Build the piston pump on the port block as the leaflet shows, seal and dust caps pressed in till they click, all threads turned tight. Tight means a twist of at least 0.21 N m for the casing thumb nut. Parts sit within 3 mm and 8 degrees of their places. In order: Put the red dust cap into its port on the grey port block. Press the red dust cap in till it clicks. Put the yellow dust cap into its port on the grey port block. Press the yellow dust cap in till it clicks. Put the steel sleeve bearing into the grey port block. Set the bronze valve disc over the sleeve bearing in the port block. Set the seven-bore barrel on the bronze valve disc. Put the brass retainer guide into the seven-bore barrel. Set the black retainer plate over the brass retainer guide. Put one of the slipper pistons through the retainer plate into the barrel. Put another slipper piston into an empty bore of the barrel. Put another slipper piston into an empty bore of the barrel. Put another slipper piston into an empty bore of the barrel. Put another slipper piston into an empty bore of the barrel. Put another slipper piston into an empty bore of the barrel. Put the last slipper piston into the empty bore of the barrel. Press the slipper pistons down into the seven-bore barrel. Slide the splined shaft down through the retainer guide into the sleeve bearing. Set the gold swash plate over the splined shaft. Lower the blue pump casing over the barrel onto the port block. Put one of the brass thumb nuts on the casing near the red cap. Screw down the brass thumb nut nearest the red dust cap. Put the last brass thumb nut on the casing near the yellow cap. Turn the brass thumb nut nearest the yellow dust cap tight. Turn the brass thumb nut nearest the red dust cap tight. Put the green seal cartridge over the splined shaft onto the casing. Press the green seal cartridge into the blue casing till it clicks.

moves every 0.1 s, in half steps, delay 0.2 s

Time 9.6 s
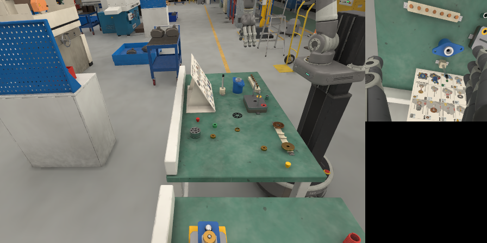C535 R606602631500600500510500401153t500408676i530590678m500590678r470590678e685501581

hold
Ri500503499r500503499
Ri500513494r500513494
Ri500520490r500520490
Ri500528483r500528483
Ri500521485r500521485
Ri500511491r500511491
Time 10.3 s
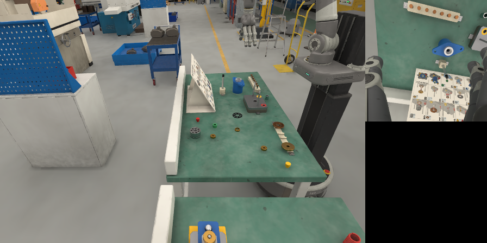C535 R606602630500600500510500401153t500408676i530606671m500590678r470606671e685501581

Ri500505496r500505496
hold
Rt500501500i500507494m500499500r500507494
R502504484500506500500t500509500m500491500
